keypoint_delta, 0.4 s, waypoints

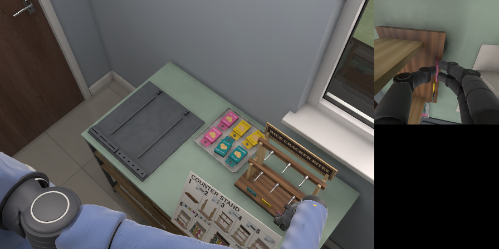R 337 1548 509, -12 95 28, -68 13 -72, 0, tips 0 -11 177, 15 12 178, -15 12 178. Base. Camera 1620, -4 85 53, 100 4 0

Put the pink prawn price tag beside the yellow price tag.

R496503506510501498504502492t500503499i500497499m500497499 B500500500
